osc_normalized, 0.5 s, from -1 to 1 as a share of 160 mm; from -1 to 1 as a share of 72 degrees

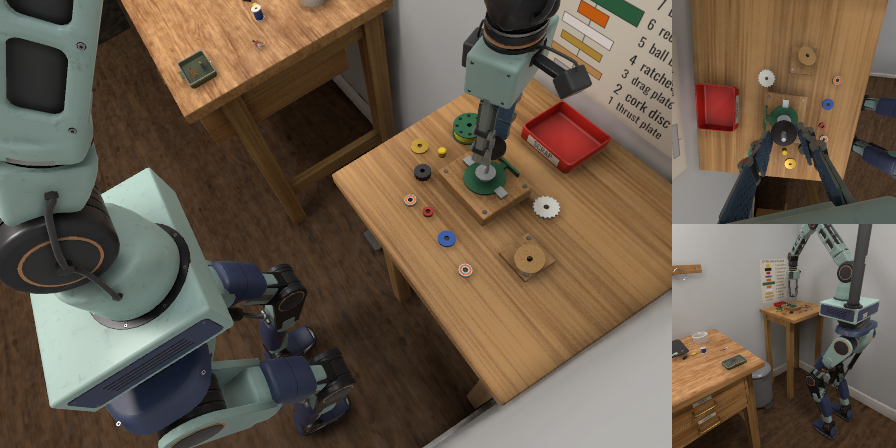R 552 -81 955, 0 0 -100, -93 -37 0, 43. Base. Camera 246 -355 1479, 8 48 -87, 85 -49 -19

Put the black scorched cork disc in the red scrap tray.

[0.247, -0.013, 0.281, -0.002, 0.001, 0.091, 0.47, 0.000, 0.000, 0.000]
